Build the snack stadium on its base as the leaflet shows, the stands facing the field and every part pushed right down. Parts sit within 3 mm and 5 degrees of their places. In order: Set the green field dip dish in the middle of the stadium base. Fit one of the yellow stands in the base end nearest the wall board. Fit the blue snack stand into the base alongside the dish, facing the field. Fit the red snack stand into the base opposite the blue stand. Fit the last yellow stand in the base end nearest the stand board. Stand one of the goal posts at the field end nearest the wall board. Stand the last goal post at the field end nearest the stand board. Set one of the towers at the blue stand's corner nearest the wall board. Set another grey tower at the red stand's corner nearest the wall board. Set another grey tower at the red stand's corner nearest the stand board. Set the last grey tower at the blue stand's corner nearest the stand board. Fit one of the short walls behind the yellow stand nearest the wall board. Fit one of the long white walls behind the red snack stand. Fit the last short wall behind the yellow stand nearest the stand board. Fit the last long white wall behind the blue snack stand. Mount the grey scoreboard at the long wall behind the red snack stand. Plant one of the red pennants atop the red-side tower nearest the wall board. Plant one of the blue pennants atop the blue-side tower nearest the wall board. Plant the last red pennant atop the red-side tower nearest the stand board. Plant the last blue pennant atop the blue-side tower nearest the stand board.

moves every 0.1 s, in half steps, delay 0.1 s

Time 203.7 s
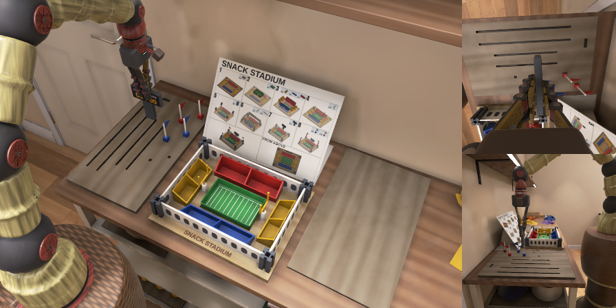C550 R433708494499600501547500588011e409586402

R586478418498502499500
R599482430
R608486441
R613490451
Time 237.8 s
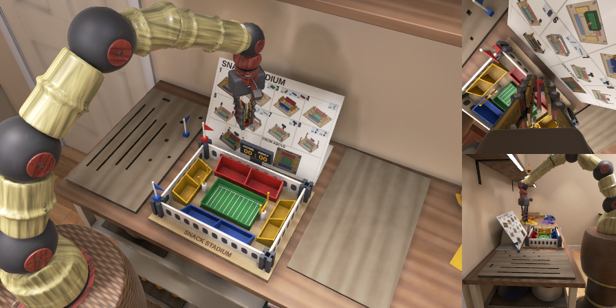C550 R513714467499600500591500542017e446598400

R587516426499462498500
R587524428501462498500
R587530428501462498500
R587538428499462498500
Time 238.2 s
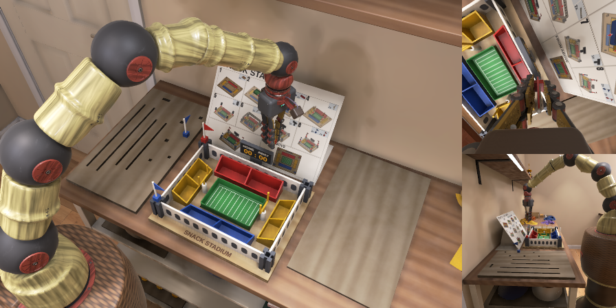C550 R532719451499600500575501566017e457603395

R579542432499464498500
R568544441501468498500
R551540455501476498500
R535534467499484498500
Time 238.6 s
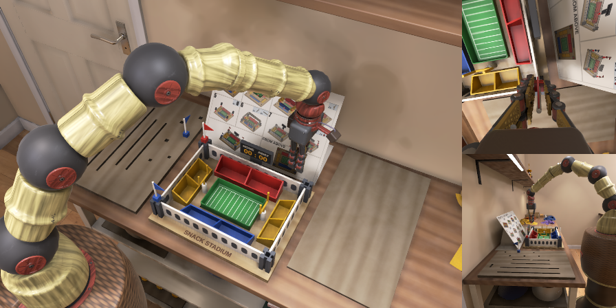C550 R547727438499600500558500581017e466609392

R518526482499490498500
R507518492
R501506498501498498500
hold
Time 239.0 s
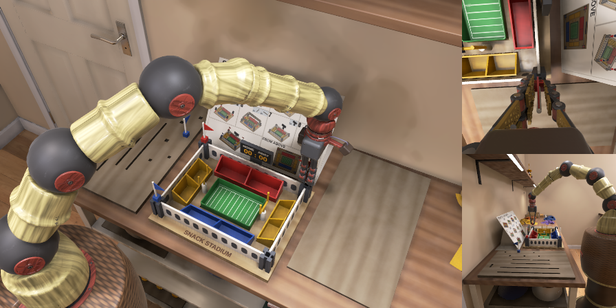C550 R553734433499600500551500586017e470614391

R496496499
hold
hold
hold
R496494501
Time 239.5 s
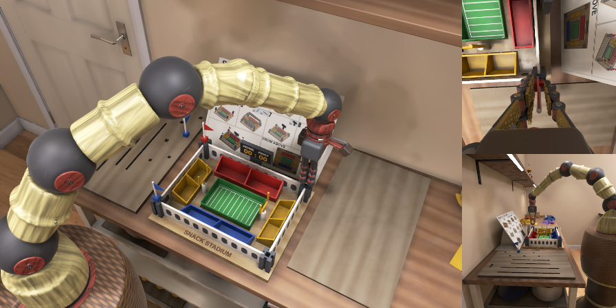C550 R553734433500600500551500586017e470614391

R493494502
hold
hold
hold
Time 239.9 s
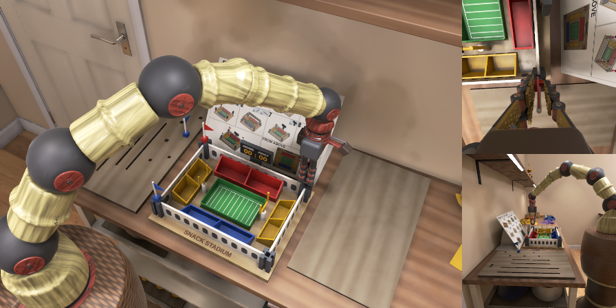C550 R553734434500600500551500586017e470614391

R497498497
R497500497500498500500
R496502499
R496504499500498500500
R496506499
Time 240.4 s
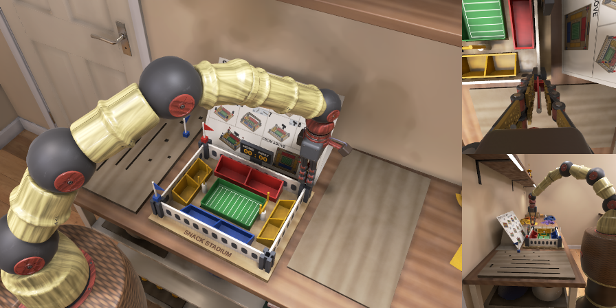C550 R553735434499600500550500587017e470614391

R496506499
R498506499
R498506499
R496508499
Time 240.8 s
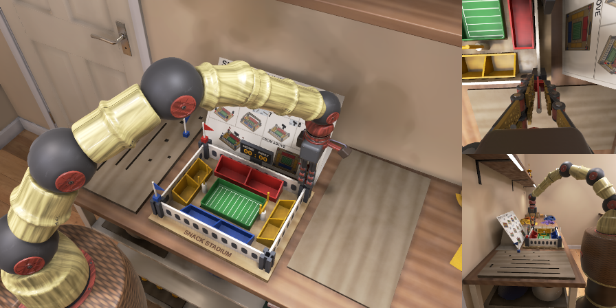C550 R553737434499600500549500587017e471615391

R496506499
R496506499
R496506499
R496508499
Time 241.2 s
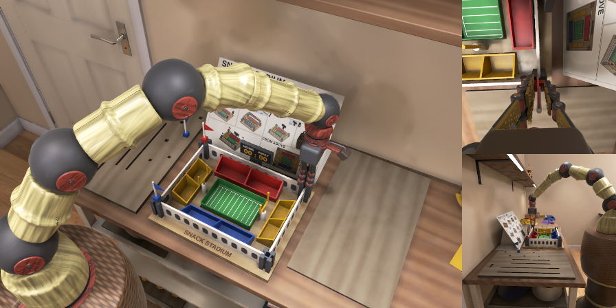C550 R553739434500600500549500587017e471616392

hold
R498498499500500500500
hold
hold
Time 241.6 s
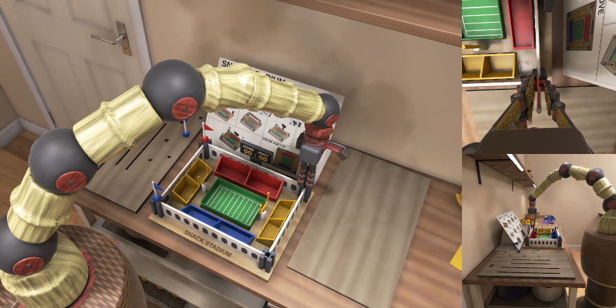C550 R553739434500600500549500587017e471616392

hold
R496498499
hold
R496498499500500500512
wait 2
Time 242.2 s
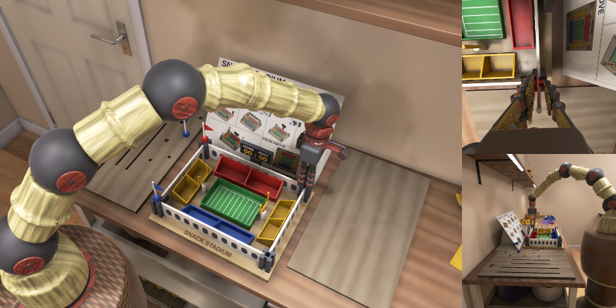C550 R553739434500600500549500587018e471616392

hold
hold
hold
hold
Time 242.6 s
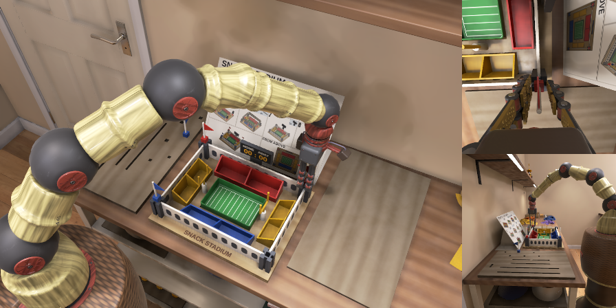C550 R553739434500600500549500587029e471616392

R496480499
R496458499
R496430499
R492412500500502500504
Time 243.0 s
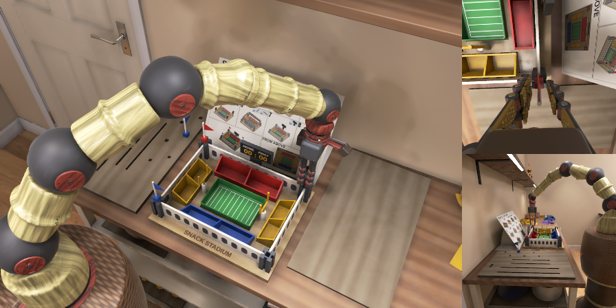C550 R552732434500600500549500587029e469612391

R483404507500506500500
R469408518500512500500
R453420531500520500500
R435438543499528502500
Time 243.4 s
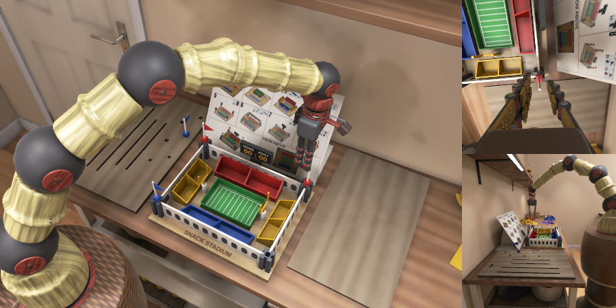C550 R547713437501600500557499582033e461602390

R419460553499536502500
R410476560499540502500
R403488562499542502500
R403496562500542500500
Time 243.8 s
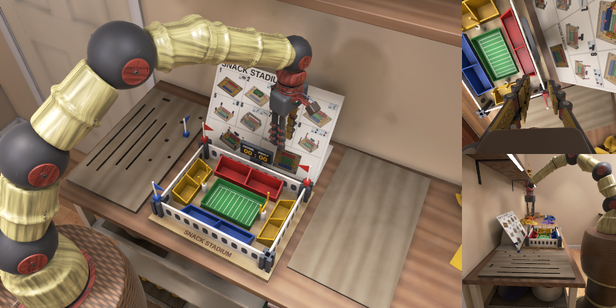C550 R529707450500600500578500562033e450596393

R404502560500544500500
R404506560501544502500
R403506562501542502500
R403506562502542501500
